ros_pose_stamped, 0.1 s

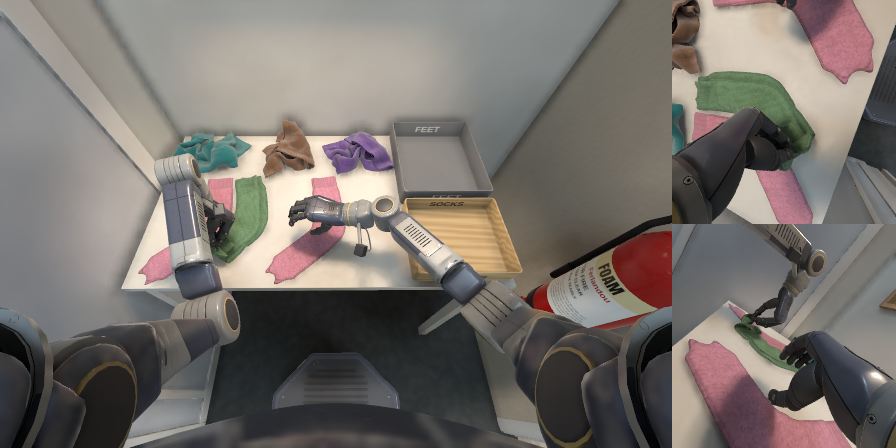R 494 89 865, 12 56 -82, 17 80 57, 50, tips 15 14 125, 21 79 126, 4 79 125, -13 80 122, -27 82 110. L 450 326 860, -47 37 -80, -64 49 59, 0, tips 15 -41 125, 21 -49 125, 3 -50 126, -13 -47 121, -28 -49 109. Base. Head 0 58. Camera 103 1 1508, 53 0 -85, 0 -100 0
right_pose: {position: {x: 0.4942, y: 0.0893, z: 0.8649}, orientation: {x: 0.100, y: 0.949, z: 0.298, w: 0.029}}
right_gripper: {position: 0.0504}
right_thumb: {thumb_x: 0.0146, thumb_y: 0.0139, thumb_z: 0.1247}
right_index: {index_x: 0.0214, index_y: 0.0794, index_z: 0.1258}
right_middle: {middle_x: 0.0043, middle_y: 0.0794, middle_z: 0.1252}
right_ring: {ring_x: -0.0126, ring_y: 0.0797, ring_z: 0.1218}
right_little: {little_x: -0.0273, little_y: 0.0816, little_z: 0.1097}
left_pose: {position: {x: 0.4496, y: 0.3260, z: 0.8599}, orientation: {x: 0.417, y: -0.854, z: -0.281, w: 0.136}}
left_gripper: {position: 0.0000}
left_thumb: {thumb_x: 0.0151, thumb_y: -0.0409, thumb_z: 0.1246}
left_index: {index_x: 0.0214, index_y: -0.0491, index_z: 0.1251}
left_middle: {middle_x: 0.0034, middle_y: -0.0502, middle_z: 0.1265}
left_ring: {ring_x: -0.0128, ring_y: -0.0467, ring_z: 0.1215}
left_little: {little_x: -0.0278, little_y: -0.0488, little_z: 0.1090}
base: {forward: 0.0000, left: 0.0000, turn_left: 0.000}
head: {pan: -0.001, tilt: 1.012}

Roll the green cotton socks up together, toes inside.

right_pose: {position: {x: 0.4941, y: 0.0894, z: 0.8649}, orientation: {x: 0.100, y: 0.949, z: 0.298, w: 0.030}}
right_gripper: {position: 0.0501}
right_thumb: {thumb_x: 0.0146, thumb_y: 0.0140, thumb_z: 0.1247}
right_middle: {middle_x: 0.0044, middle_y: 0.0795, middle_z: 0.1251}
right_little: {little_x: -0.0273, little_y: 0.0818, little_z: 0.1097}
left_pose: {position: {x: 0.4542, y: 0.3226, z: 0.8585}, orientation: {x: 0.414, y: -0.849, z: -0.294, w: 0.144}}
left_thumb: {thumb_x: 0.0160, thumb_y: -0.0544, thumb_z: 0.1198}
left_index: {index_x: 0.0204, index_y: -0.0424, index_z: 0.1224}
left_middle: {middle_x: 0.0041, middle_y: -0.0449, middle_z: 0.1239}
left_little: {little_x: -0.0275, little_y: -0.0492, little_z: 0.1087}
base: {forward: 0.0002, left: 0.0000, turn_left: 0.000}
